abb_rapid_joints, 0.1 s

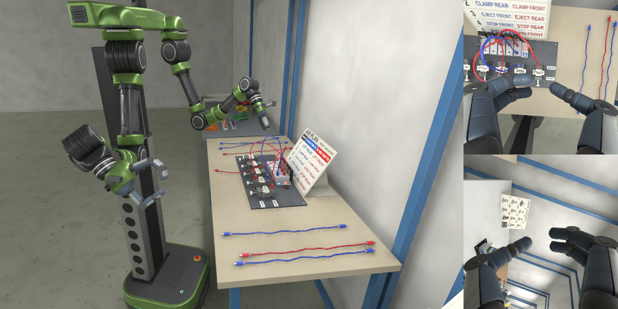R joints 75 13 115 40 -101 -80, 403 -612 461, 97 18 -16, 8 42 91, 24, tips 0 -21 130, 12 20 130, -12 20 131. L joints -13 16 117 21 -94 123, 590 91 392, 36 16 -92, 33 -94 -3, 24, tips 0 21 129, 12 -20 130, -12 -20 130. Torso joints 840. Base. Camera 704 -1143 804, -21 89 -40, 97 23 0
T_ROB_R: MoveAbsJ [74.7,12.7,114.8,40.3,-100.7,-80.1], vmax, fine, tool0;
T_ROB_R: g_MoveTo 23.9;
T_ROB_R: Set_thumb [0.0,-21.2,129.6];
T_ROB_R: Set_index [11.5,19.8,130.5];
T_ROB_R: Set_middle [-11.5,19.9,130.7];
T_ROB_L: MoveAbsJ [-13.2,16.2,117.3,21.4,-94.1,123.0], vmax, fine, tool0;
T_ROB_L: g_MoveTo 23.8;
T_ROB_L: Set_thumb [0.0,21.2,129.5];
T_ROB_L: Set_index [11.5,-20.0,130.3];
T_ROB_L: Set_middle [-11.5,-19.5,130.4];
Set_torso [839.7];
Set_base [0.0,0.0,0.0];

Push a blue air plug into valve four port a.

T_ROB_R: MoveAbsJ [74.5,12.8,114.7,40.2,-100.5,-80.1], vmax, fine, tool0;
T_ROB_R: g_MoveTo 24.2;
T_ROB_R: Set_thumb [0.0,-21.5,129.1];
T_ROB_R: Set_index [11.5,19.9,130.4];
T_ROB_R: Set_middle [-11.5,20.3,130.4];
T_ROB_L: MoveAbsJ [-13.2,16.3,117.0,21.4,-94.0,122.9], vmax, fine, tool0;
T_ROB_L: g_MoveTo 23.7;
T_ROB_L: Set_thumb [0.0,21.2,129.4];
T_ROB_L: Set_index [11.5,-20.4,130.2];
T_ROB_L: Set_middle [-11.5,-19.7,130.2];
Set_base [-21.7,24.7,-6.8];
